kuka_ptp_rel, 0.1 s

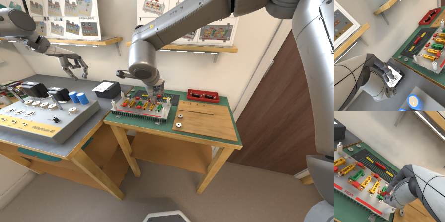R joints 130 35 -110 98 -87 68 -77, 573 16 116, 0 -1 -100, 95 -31 0, 0, tips 17 40 134, 18 64 135, 7 48 69, -11 46 61. L joints 105 80 -93 87 120 -57 -13, 705 383 189, 0 0 -100, -79 62 0, 21, tips 15 -32 134, 26 -69 136, 7 -70 135, -11 -44 71. Torso joints 563. Base. Head -5 41. Camera 140 -4 421, 75 -6 -65, -8 -100 0

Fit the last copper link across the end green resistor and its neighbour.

R: PTP_REL {A1 -0.42, A2 -0.56, A3 -0.10, A4 -0.10, A5 -0.47, A6 -0.19, A7 0.61}
L: GRIP(21.6)
